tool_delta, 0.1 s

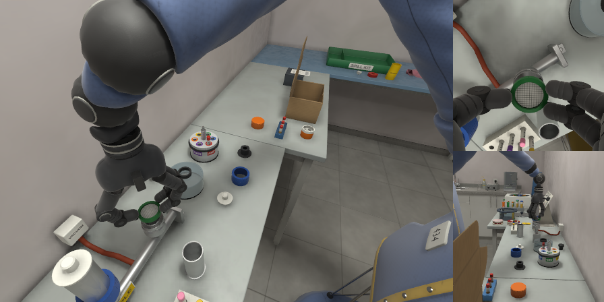R -154 398 260, 0 100 0, 84 0 54, 39, tips 0 -31 159, 15 30 160, -15 30 160. Camera 545, 2 65 76, 100 -3 0

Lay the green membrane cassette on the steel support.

R500499504500500500485t500504498i500496498m500495498
